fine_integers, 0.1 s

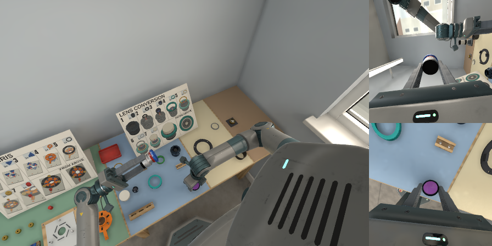R 339 -90 28, 0 0 -100, 23 -97 0, 55. L 453 94 309, 0 -97 26, -8 -26 -96, 50. Base. Camera 123 120 1004, 49 -30 -82, -49 -87 3
33886,-9033,2837,-31197,-3623,-32,5512,45250,9352,30892,768,-18703,24391,5036,0,0,0

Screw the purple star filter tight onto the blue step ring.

33912,-9086,8067,-29511,-10377,-55,4502,45239,9400,30903,4532,-16245,21175,3946,1,-1,-3
